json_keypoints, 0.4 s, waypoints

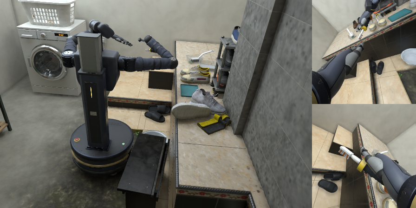R 520 -380 833, 17 -11 -98, 89 -41 20, 0, tips 65 96 78, 21 41 88, 5 38 83, -11 38 76, -28 42 68. L 537 -64 856, -10 -17 -98, -24 96 -14, 28, tips 55 -104 75, 26 -140 101, 4 -154 102, -18 -145 98, -40 -123 85. Base. Camera -1516 -482 1564, 85 2 -53, 6 -100 6
{"right": {"points": [499.7, -366.3, 950.3, 510.8, -376.0, 830.8, 528.6, -384.2, 834.8], "thumb": [65.3, 96.0, 78.2], "index": [21.2, 41.4, 88.0], "middle": [4.9, 37.8, 82.6], "ring": [-11.2, 37.6, 76.3], "little": [-28.5, 41.6, 67.6]}, "left": {"points": [549.3, -44.4, 973.6, 531.4, -41.0, 852.6, 543.0, -87.5, 859.2], "thumb": [55.1, -103.7, 74.6], "index": [26.3, -140.5, 100.7], "middle": [4.4, -153.6, 102.0], "ring": [-17.9, -145.1, 97.6], "little": [-39.8, -122.7, 85.0]}, "base": [0.0, 0.0, 0.000]}

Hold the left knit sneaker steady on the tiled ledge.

{"right": {"points": [499.4, -366.2, 950.8, 510.6, -375.9, 831.3, 528.4, -384.1, 835.3], "thumb": [64.1, 95.4, 80.0], "index": [21.4, 40.3, 81.8], "middle": [5.2, 38.0, 74.7], "ring": [-11.3, 37.0, 71.3], "little": [-28.5, 41.5, 66.0]}, "left": {"points": [549.4, -44.4, 973.7, 531.3, -40.8, 852.7, 543.0, -87.3, 859.2], "thumb": [55.8, -103.8, 74.7], "index": [27.0, -143.3, 97.0], "middle": [4.5, -152.7, 102.1], "ring": [-17.8, -145.2, 97.5], "little": [-39.8, -122.7, 84.9]}, "base": [18.0, 0.4, 0.043]}
